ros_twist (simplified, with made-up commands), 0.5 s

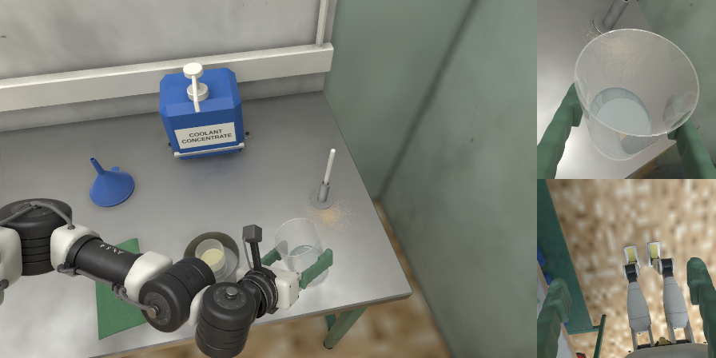R 427 77 398, 0 0 -100, 0 -100 0, 124. L 617 521 102, 63 52 -58, 77 -51 37, 83. Camera 501 270 717, 11 59 -80, 98 -19 -1

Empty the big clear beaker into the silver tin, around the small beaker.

right_twist: {linear: {x: 0.000, y: 0.000, z: 0.000}, angular: {x: 0.00, y: 0.00, z: 0.00}}
right_gripper: {position: 0.124}
left_twist: {linear: {x: -0.087, y: -0.053, z: -0.004}, angular: {x: -0.40, y: -0.33, z: 0.08}}
left_gripper: {position: 0.080}
